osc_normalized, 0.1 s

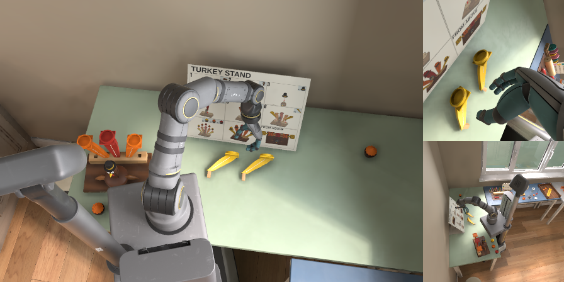R 275 -281 135, -4 57 -82, -65 -64 -41, 44, tips 13 11 104, 18 67 105, 3 68 105. Base. Camera -343 -89 1474, 43 -6 -90, -18 -98 -2

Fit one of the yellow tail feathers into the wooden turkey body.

[-0.043, -0.059, -0.032, -0.073, 0.011, -0.081, -0.09, 0.000, 0.000, 0.000, 0.000, 0.000, 0.000, 0.000, 0.000, 0.000, 0.000, 0.000, 0.000]
